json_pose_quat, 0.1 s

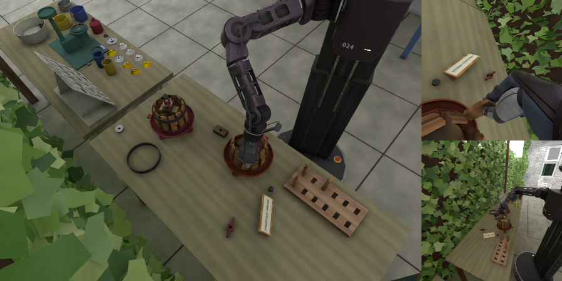R 537 -220 184, -12 -17 -98, 96 22 -15, 4, tips 11 29 104, 20 43 106, 5 46 105, -8 35 47, -18 35 43. Base. Camera 1018 -85 1082, -47 -28 -83, -42 91 -7
{"arm": {"position": [0.537, -0.220, 0.184], "rotation": [0.006, 0.615, 0.782, -0.103], "gripper": 0.004, "thumb": [0.011, 0.029, 0.104], "index": [0.020, 0.043, 0.106], "middle": [0.005, 0.046, 0.105], "ring": [-0.008, 0.035, 0.047], "little": [-0.018, 0.035, 0.043]}, "base": [0.000, 0.000, 0.000]}

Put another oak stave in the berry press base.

{"arm": {"position": [0.524, -0.227, 0.176], "rotation": [0.004, 0.630, 0.769, -0.110], "gripper": 0.000, "thumb": [0.015, 0.045, 0.098], "index": [0.019, 0.038, 0.103], "middle": [0.005, 0.041, 0.103], "ring": [-0.008, 0.036, 0.047]}}
